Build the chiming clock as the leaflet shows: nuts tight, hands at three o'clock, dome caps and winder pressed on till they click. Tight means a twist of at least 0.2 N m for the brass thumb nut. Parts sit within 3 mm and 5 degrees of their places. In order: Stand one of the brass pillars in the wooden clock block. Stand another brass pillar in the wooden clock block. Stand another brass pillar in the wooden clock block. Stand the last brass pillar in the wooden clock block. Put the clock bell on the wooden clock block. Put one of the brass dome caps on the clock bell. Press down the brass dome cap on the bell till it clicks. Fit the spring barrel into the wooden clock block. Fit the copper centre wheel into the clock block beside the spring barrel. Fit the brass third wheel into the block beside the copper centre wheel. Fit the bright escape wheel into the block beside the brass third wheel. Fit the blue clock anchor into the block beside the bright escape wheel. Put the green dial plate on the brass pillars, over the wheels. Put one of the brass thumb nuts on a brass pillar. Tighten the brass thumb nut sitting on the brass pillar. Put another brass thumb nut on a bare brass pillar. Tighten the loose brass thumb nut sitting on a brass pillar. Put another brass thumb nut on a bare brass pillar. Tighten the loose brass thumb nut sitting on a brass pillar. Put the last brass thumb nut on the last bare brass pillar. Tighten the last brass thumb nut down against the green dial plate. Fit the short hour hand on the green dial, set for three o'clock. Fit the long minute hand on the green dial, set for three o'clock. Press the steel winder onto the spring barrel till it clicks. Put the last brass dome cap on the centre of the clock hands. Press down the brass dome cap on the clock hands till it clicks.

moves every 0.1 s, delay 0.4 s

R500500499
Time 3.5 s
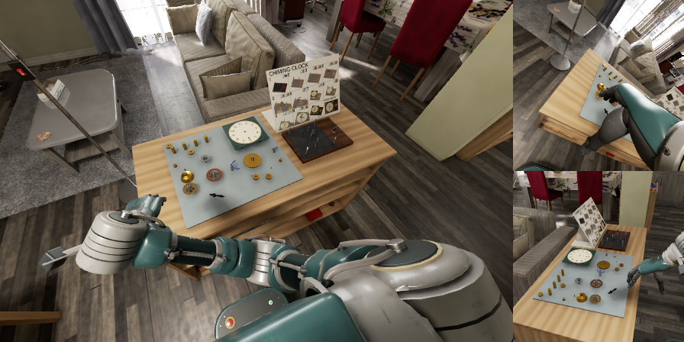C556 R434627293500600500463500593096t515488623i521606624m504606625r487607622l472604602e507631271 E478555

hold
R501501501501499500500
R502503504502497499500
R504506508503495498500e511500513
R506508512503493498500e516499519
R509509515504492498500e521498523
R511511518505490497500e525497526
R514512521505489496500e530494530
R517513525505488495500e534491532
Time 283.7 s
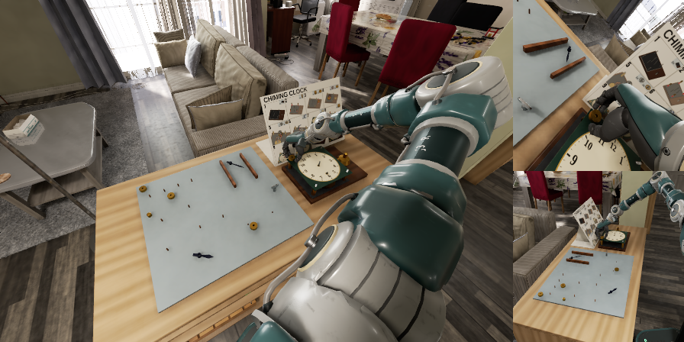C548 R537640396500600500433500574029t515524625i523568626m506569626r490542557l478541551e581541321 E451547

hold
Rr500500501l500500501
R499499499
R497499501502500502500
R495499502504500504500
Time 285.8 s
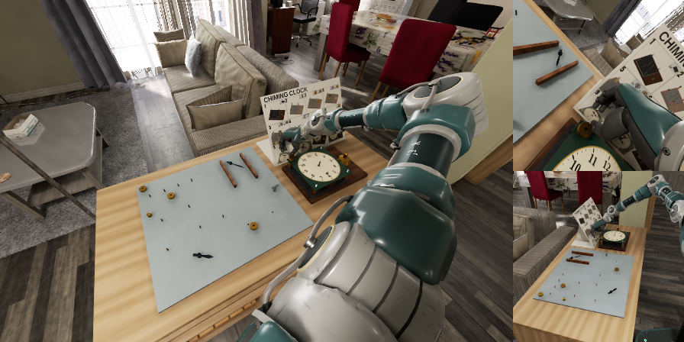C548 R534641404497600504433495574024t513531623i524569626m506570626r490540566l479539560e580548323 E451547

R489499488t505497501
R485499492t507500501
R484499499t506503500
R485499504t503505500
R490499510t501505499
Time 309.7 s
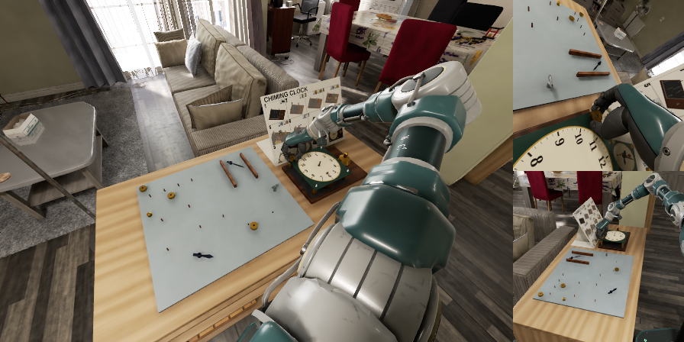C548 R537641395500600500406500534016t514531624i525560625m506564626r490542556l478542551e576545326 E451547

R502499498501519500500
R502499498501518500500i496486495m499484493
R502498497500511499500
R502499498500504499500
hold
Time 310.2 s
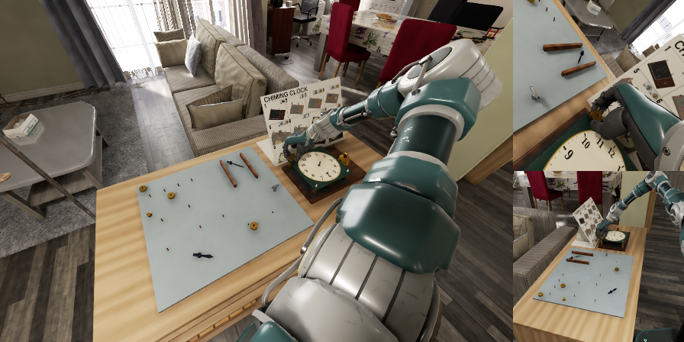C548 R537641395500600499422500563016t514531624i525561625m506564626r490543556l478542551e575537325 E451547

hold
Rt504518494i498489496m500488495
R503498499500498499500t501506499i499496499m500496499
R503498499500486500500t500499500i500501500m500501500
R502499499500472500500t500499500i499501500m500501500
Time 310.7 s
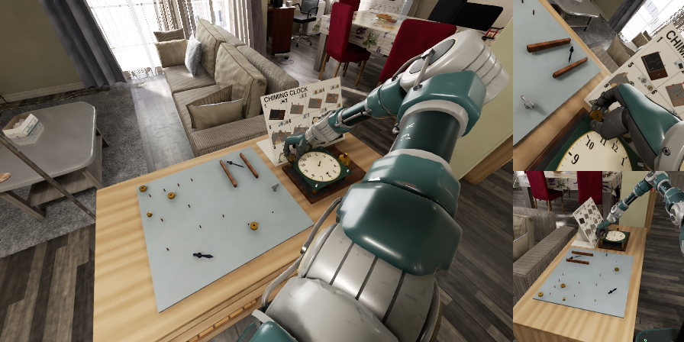C548 R537641395500600500431500573016t514531624i524562626m505564626r490543556l478542551e575534324 E451547

R501499499500464500500t500498500i499501500m500501500
R501500498500465500500t500498500i499501500m500502500
R501500498500477500500t500495500i500505499m500505499r500499501l500499501
R501499498t500495500i500505499m501503499r500499502
Rt500497500i499504499r500498506l501498505
R500498498i499501500m501499500r500499505l501499504
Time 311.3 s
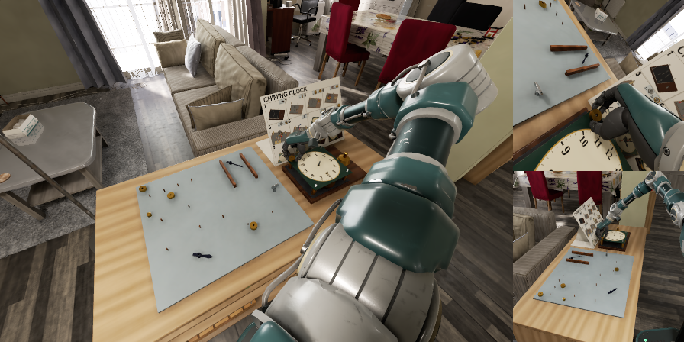C548 R537641395500600500412500548021t515529624i525565626m505567626r490543556l478542551e575540325 E451547

Ri500499500l501498504
Rr500500502l501499503
Ri500499500r500500502
Rr500500502l500500502
Rr500500502
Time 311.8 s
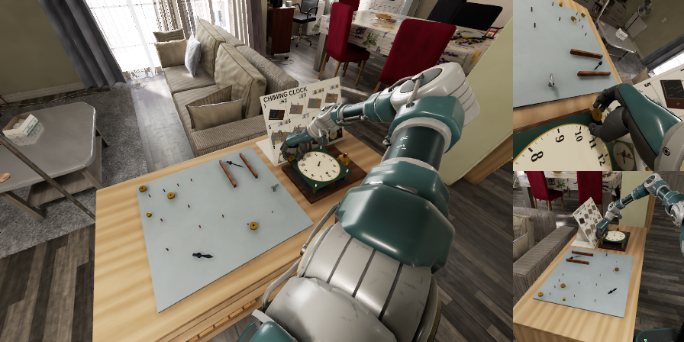C548 R537641395500600500404500529031t514525624i524571625m506570625r490541561l478540555e576545326 E451547

Rr500500502l500500501
Rr500500502l500501501
R498498498
R496498499500498500500
R496498499501490500500
R498499498501481500500
R500499498500477500500t501500500
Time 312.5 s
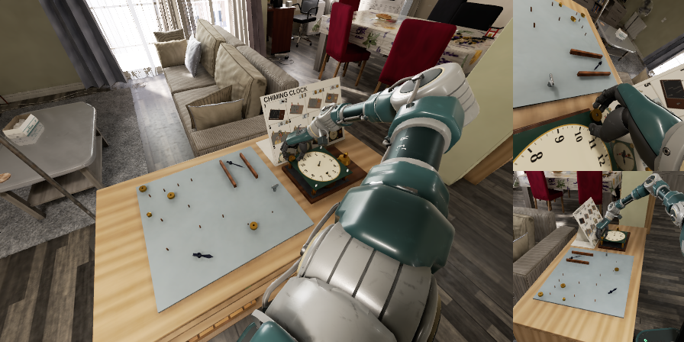C548 R537641395500600500404500529030t514524624i524569625m506569625r490541566l478539559e576545326 E451547

R502499498500477500500e507567494
R503500497500477500500
R498499497500473500500
R497500497500472499500
R496499497500472499500
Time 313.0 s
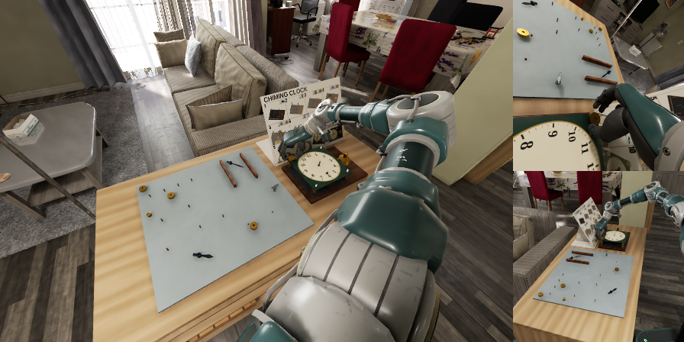C548 R536640396500600500400500504031t515523624i524569625m506569625r490541566l478539559e577556326 E451547

R497498497500474500500
R498497497499483500500
hold
hold
Rt499501500
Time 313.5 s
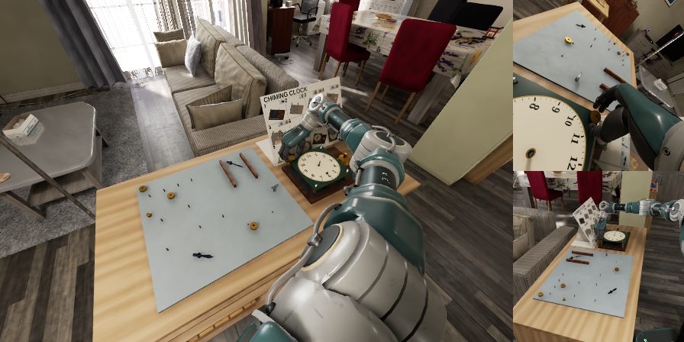C548 R537641395500600501407500464030t515524624i524569625m506569625r490541566l478539559e569579328 E451547

R500499498501500500500
R499499498
Rt500501500
hold
hold
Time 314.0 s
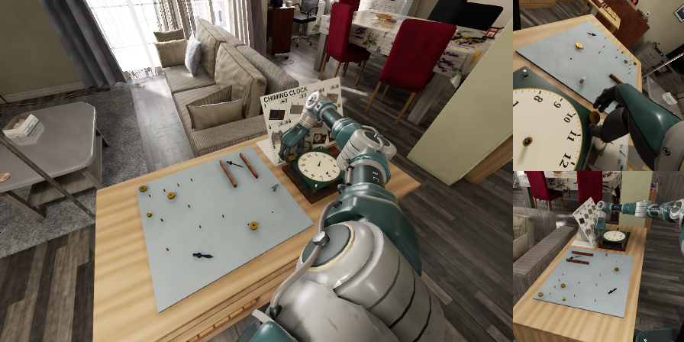C548 R536641395500600499413500450031t515524624i524569625m506569625r490541566l478539559e563581331 E451547

R502499497
R504499496i500498500m500497500
Ri500495500m500495500
Rm500495500
Ri500495500m500495500
Ri500495500m500495500
Ri500495500m500495500
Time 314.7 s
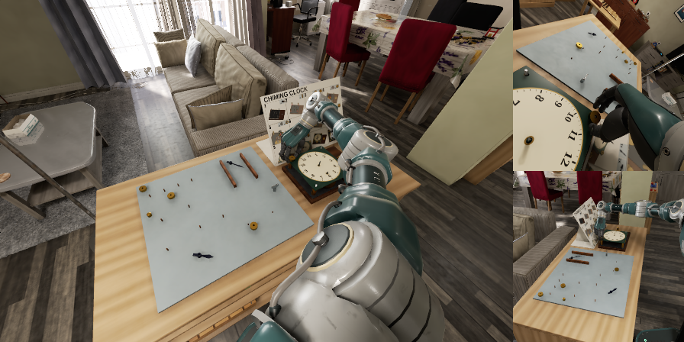C548 R537641395500600500413500450029t515524624i524569625m506568625r490541566l478539559e564581331 E451547

Rt500501500i500499500m500499500
Rt501508499i499497499m500497498r500500499
Rt502518495i498493497m500492496r500500497l501500498
Rt503525491i498488495m500488494
R501499497500501500500t503524492r500500497l501500497
R501499497500508500500t503524492i498486495m499487494r500500497
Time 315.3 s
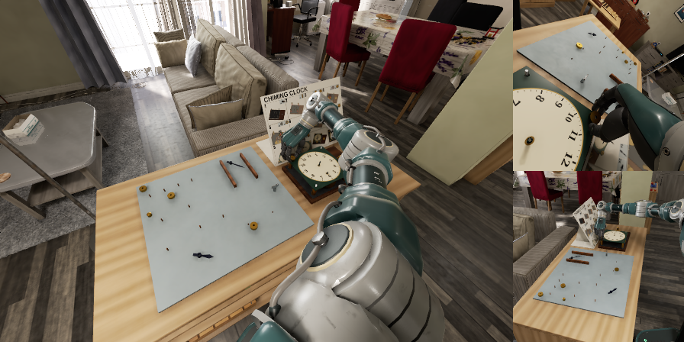C548 R537641395500600500413500450022t515524624i524562626m506561626r490541566l478539559e564581331 E451547

R501499497500515500500i498487496l501500498
R502499497500519500500r500500497l500500498
R502499497500520500500
R502499497500521500500t507524492r500501497l500500498
R502499498501521500500
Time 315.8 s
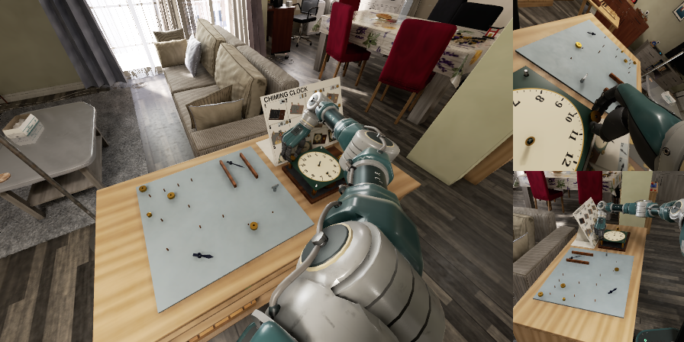C548 R537641395500600500413500451018t514528624i524561625m507560625r490540563l479540557e565580330 E451547

R502498498501521500500t509524492m499486494r500501498l500501498
R502498497500520500500
R501498497500520500500e494444506
R502499498500521499500t510523492m499484493r500501499l500501499
R503499498501522499500
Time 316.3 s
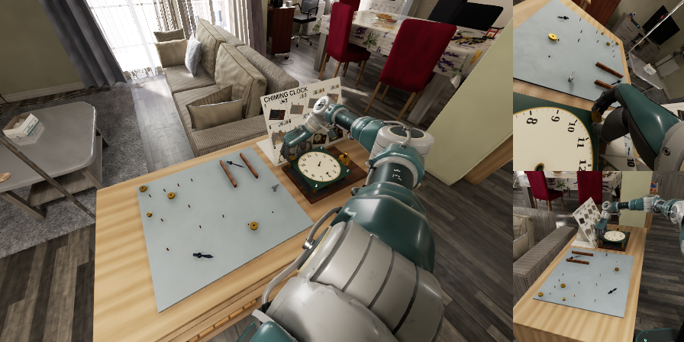C548 R537641395500600500401500485017t511529623i524560625m506561625r490541558l479540553e577572325 E451547

R502499498501521500500
R502499497500521500500
R502499498500521500500t511524492r499501499
R503499499500521499500t507522492
R503499499501519499500
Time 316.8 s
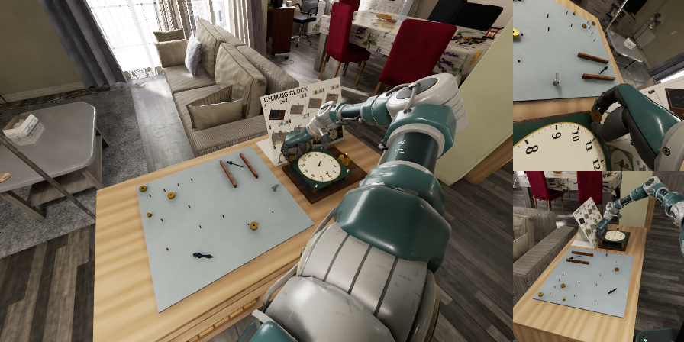C548 R537641395500600500402500520017t511529624i524560625m505562626r490542557l478541551e576548327 E451547

R503499499501513499500t504521493m500483492
hold
hold
R504499500t503516495i498492497m500485494
R504499500500499499500t501506499i499497499m500495498
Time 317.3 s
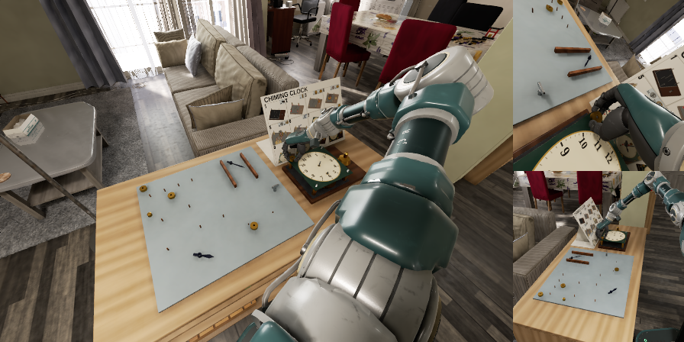C548 R536641395499600500414500552016t516530623i524559625m505563626r490543556l478541551e575539325 E451547

R504499501500487499500t500499500i500501500m499500500
R503499501500474500500t500499500i500501500m499501500
R503499500500468500500t500498500i500501500m500501500
R501500499500469500500t500498500i500501500m500502500
R502500498500476500500t500495500i499504499m500506499r500499501l500499501e509545499
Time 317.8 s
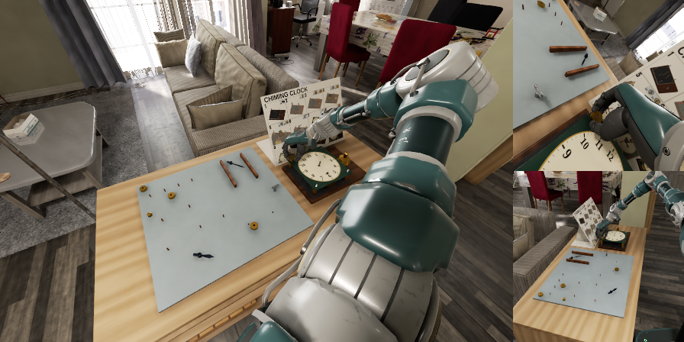C548 R536641395500600500416500554017t515529624i524559625m506564627r490543556l478541551e575538325 E451547

R503500497500488500500t499495500i499506499m500504499r500499502l500499504
R502498497t499497500i499506499m501502499r500498506l500499503
Rt500500501i499504500r500499504l501499505
Ri500501501l501499504
Ri500499501r501498503l501499504
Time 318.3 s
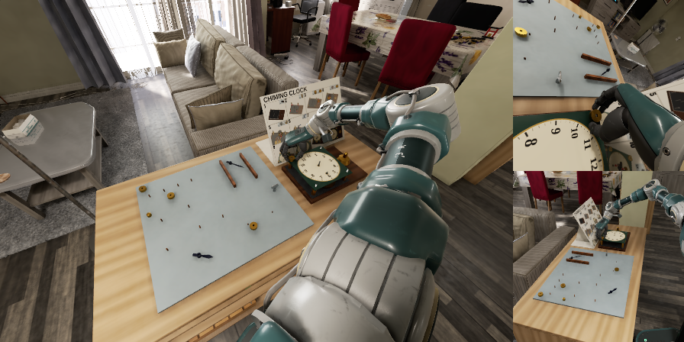C548 R537641395500600500400500508028t516525624i524566625m505569626r490542557l478541552e577553326 E451547

Rt500501500r501498503
Rr500499503
hold
hold
Rr500501501
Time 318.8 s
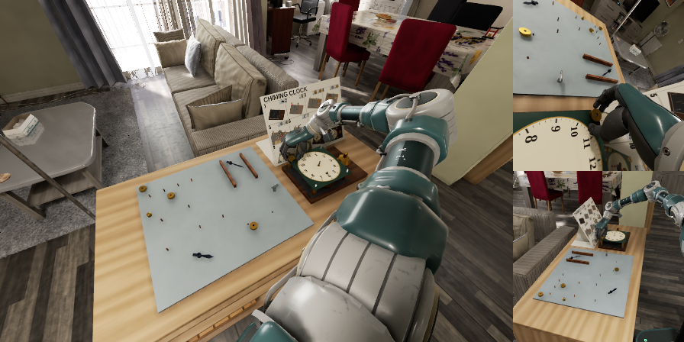C548 R537641396500600500400500507031t515524625i523571626m506570626r490540562l478539558e577555326 E451547

hold
R501498496m500499500r500501501
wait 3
R499498496
R498498496t500503500i500496500m500497500
R498498496t500505500i500494500m500495500
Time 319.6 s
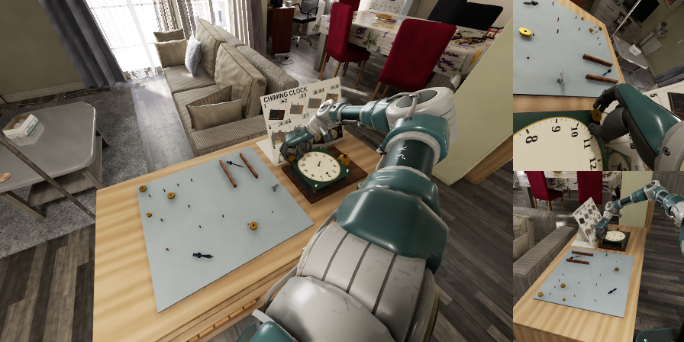C548 R537641395500600500400500507030t515524625i523570626m506569626r490540566l479539559e577555326 E451547

Rt500505500i500494500m500495500
Rt500501500i500493500m500494500
R500498497i500493500m500499500
Rt500507498i500497498m500497498
Rt501518495i499494497m500493497r500500498l500500498
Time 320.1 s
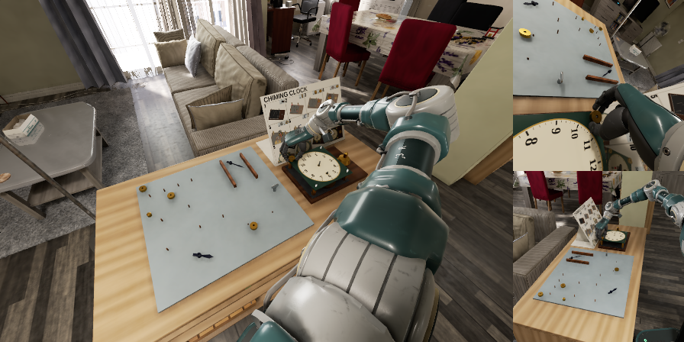C548 R536641395500600500400500507023t515527625i523565626m506565626r490540566l479539559e577554326 E451547

Rt502521493i499492496m500492496r500500497l501500497
R500498497500501500500t502519494r500500497
R499498497500506500500i498491497m499491496r500500497l501501497
R499497497500512500500t502519494i498490497r500500497
R500497497501516500500r500500497l500500498
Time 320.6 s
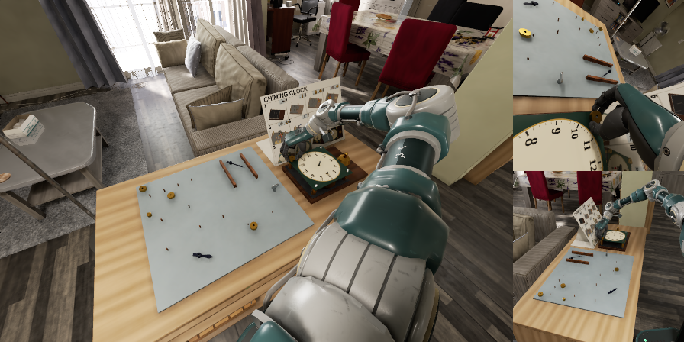C548 R536641395500600500400500507019t515529624i524562625m506563625r490540565l478539558e577554326 E451547

R500498498501517500500t503518495i499492498m500492497r500500497l500500498
R500497498501517500500
R500498498500517500500m500491497r500501497l500501498
R501498499500517500500
R501498499500515500500t504518494m500489495
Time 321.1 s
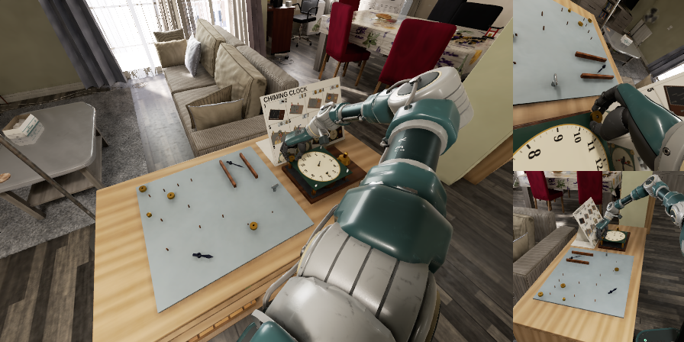C548 R536641395500600500402500521018t514529624i524561625m506563625r490540560l479540554e575547326 E451547

R501498499500510499500t505521493i498492497m499487495r499501499l500501499
Rt506523492i498491497m499486494
R501498499501501500500t506524491i498491496m499485493r500502499
Rt507524491
hold
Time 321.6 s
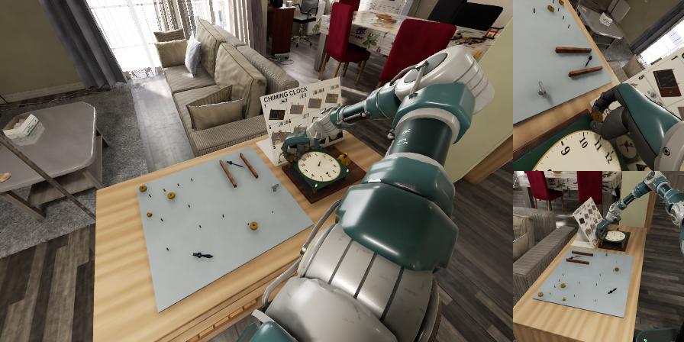C548 R536641394499600500413500550017t513530624i524560625m507565626r490541557l479541552e575539325 E451547

R501498500t505518494i498493497m499488495
Rt501506499i499497500m499496499
R501498500500498500500t500499500i500501500m499500500
R501498501500486500500t500499500m500501500
R500499500500473500500t500499500i500501500m500502500
R501499499500469500500t499499500i500502500m500503500
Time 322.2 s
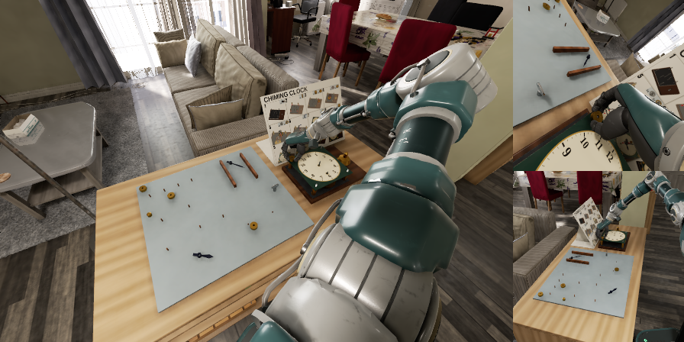C548 R536641394500600500414500551016t513531624i524560625m507565626r490543556l478541551e575538325 E451547

R501500498500472500500t499497500i500506500m500504500r500499501l500499501e507543501
R500500497500476500500t500497500i500507500m500502500r500500503l501498503
R501500496500485500500t501498499r500499504l501498505
R503499496500494499500t502499499r500498507l500499503
Rt501500500l500500502
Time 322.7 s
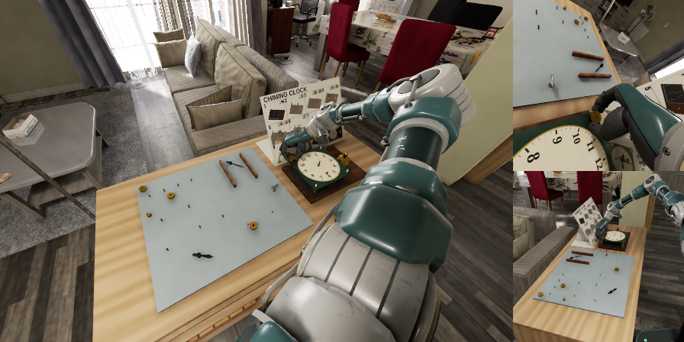C548 R536640395500600500402500520024t514526625i524563625m507568626r490543556l478541551e575546327 E451547

Rm499500499r500499505l500500502
hold
Rt500501500l500500502
Rl500500502
hold
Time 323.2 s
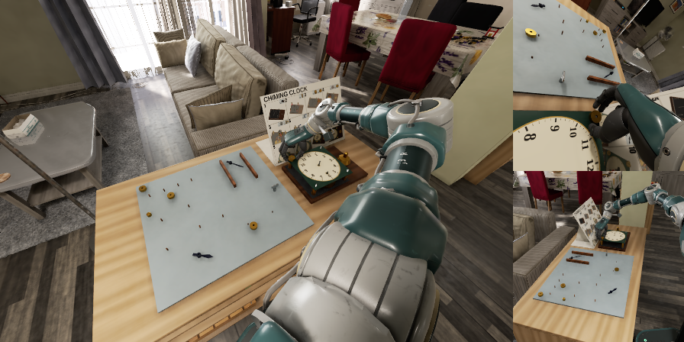C548 R536640395500600500400500502031t515523624i524569625m507570626r490540564l478539556e578559326 E451547

hold
R501488497l501500501e498492502
R499478495t500497500i500504500m500503500e495473503
R493474486t500494500i500506500m500506500e494456501
R488477476e495454497
R483480468
R482485465
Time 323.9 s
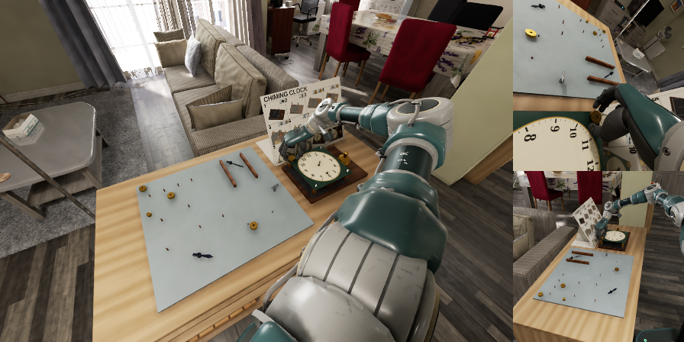C548 R536640395500600500400500502030t515524624i524569625m506570625r490540566l478539559e578557326 E451547

R485489469
R489492477
R494496487
R497498495
hold
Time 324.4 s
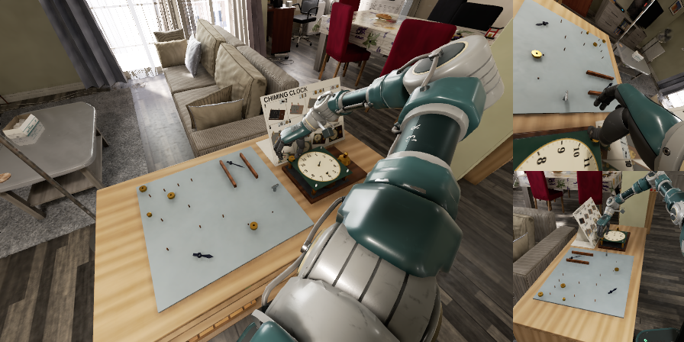C548 R531630386500600500400500502042t515518624i524575625m506575625r491540566l479539559e575534323 E451547

hold
hold
hold
R500499500
R499500501
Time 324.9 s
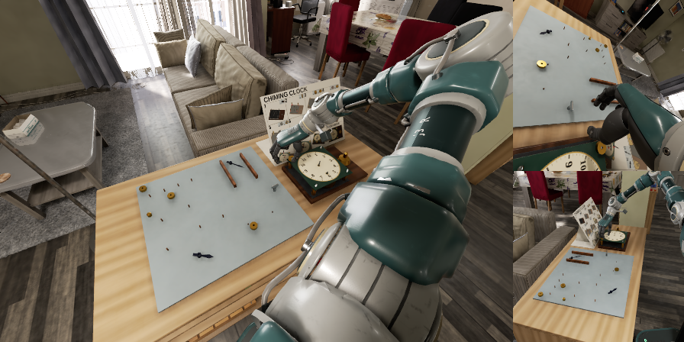C548 R527627378500600500400500502042t515518624i524575625m506575625r491540566l479539559e575529321 E451547

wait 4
R499499499501500501500
R497498500502500502500
R493497503504500504500e502504500
R489496506507500506500e502504500
R485495508509501508500e503505500
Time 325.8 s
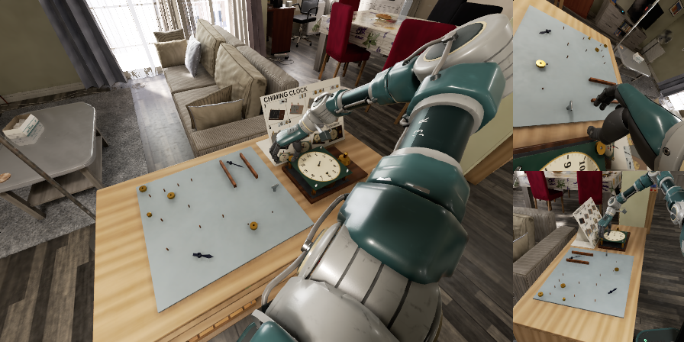C548 R526627379500600500400500502042t515518624i524575625m506575625r491540566l479539559e575530322 E451547

R483494511512502509500e505507499
R482493514514503509500e506508498
R482492516515505509500e507509498
R483490517516506508500e507509498
R486492517517508506500e508510497
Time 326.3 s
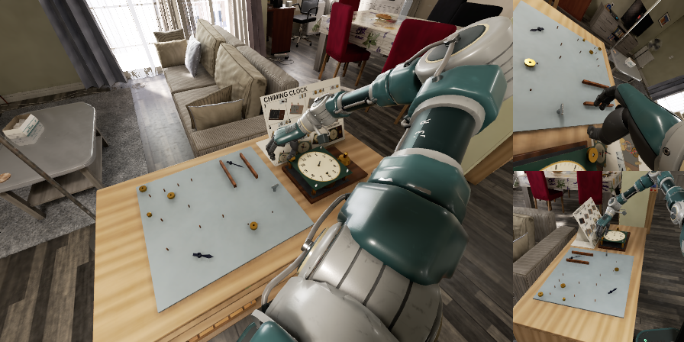C548 R522626382492599509400492502042t515518624i524575625m506575625r491540566l479539559e576530321 E451547

R489494517516509503500e508511497
R493496515514510500500e507512498
R496499511512511497500e507512498
R499505505509510494500e507513498
R501510498505508491500e506514499
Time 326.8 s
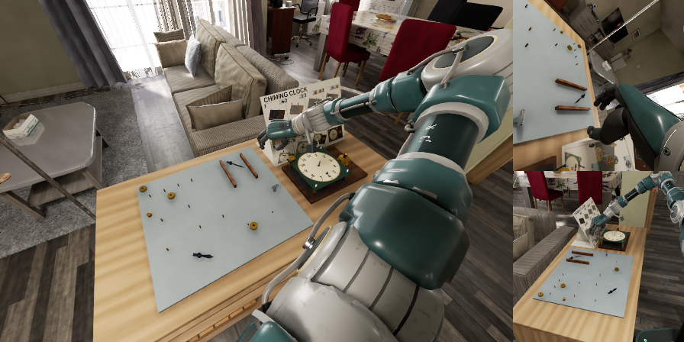C548 R514623391481593532403478506042t515518624i524575625m506576625r491540566l479539559e579534320 E451547

R501515489501506488500e505513499
R500518480497503486500e503511500
R498520470492498485500e503511500
R495520461488493485500e503512500
R492519453486489486500e501510501
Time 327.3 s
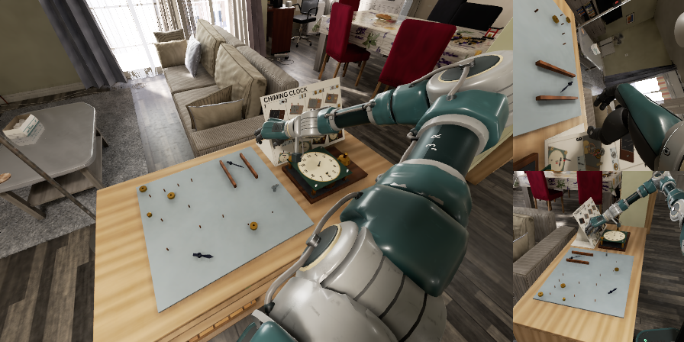C548 R512623398494584554404481520042t515518624i524575625m506576625r491540566l479539559e583539319 E451547

R489516447485485488500e501510501
R486512443483481490500e500510502
R484506442483478493500e500511502
R484502442483476496500e500510502
R485497444484475499500e498509503
